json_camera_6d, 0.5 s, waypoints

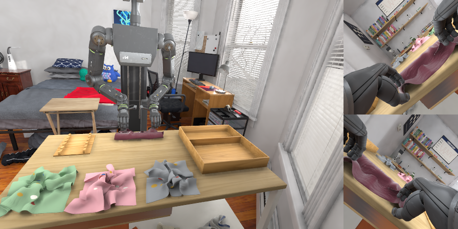R -269 80 1016, 7 100 -4, 27 -6 -96, 25, tips 13 21 104, 18 58 105, 3 58 105, -11 58 102, -24 60 92. L -116 78 1058, 0 100 -7, -26 7 96, 24, tips 13 -21 104, 17 -58 105, 3 -58 105, -10 -58 102, -23 -60 92. Base. Camera 499, 8 -93 -37
{"right": {"position": [-0.269, 0.080, 1.016], "rotation": [0.962, -0.054, 0.269, 0.265, -0.061, -0.962], "gripper": 0.025, "thumb": [0.013, 0.021, 0.104], "index": [0.018, 0.058, 0.105], "middle": [0.003, 0.058, 0.105], "ring": [-0.011, 0.058, 0.102], "little": [-0.024, 0.060, 0.092]}, "left": {"position": [-0.116, 0.078, 1.058], "rotation": [-0.967, -0.013, -0.255, -0.255, 0.066, 0.965], "gripper": 0.024, "thumb": [0.013, -0.021, 0.104], "index": [0.017, -0.058, 0.105], "middle": [0.003, -0.058, 0.105], "ring": [-0.010, -0.058, 0.102], "little": [-0.023, -0.060, 0.092]}, "base": [0.000, 0.000, 0.000]}

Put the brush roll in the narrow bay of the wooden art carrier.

{"right": {"position": [-0.272, 0.071, 1.026], "rotation": [0.963, -0.057, 0.264, 0.265, 0.007, -0.964], "gripper": 0.025, "thumb": [0.012, 0.020, 0.105], "index": [0.017, 0.058, 0.105], "middle": [0.003, 0.058, 0.106], "ring": [-0.011, 0.058, 0.102], "little": [-0.023, 0.060, 0.092]}, "left": {"position": [-0.119, 0.069, 1.067], "rotation": [-0.967, -0.012, -0.256, -0.256, 0.003, 0.967], "gripper": 0.024, "thumb": [0.013, -0.021, 0.104], "index": [0.017, -0.057, 0.105], "middle": [0.003, -0.058, 0.105], "ring": [-0.010, -0.058, 0.102], "little": [-0.023, -0.060, 0.091]}, "base": [0.000, 0.000, 0.000]}
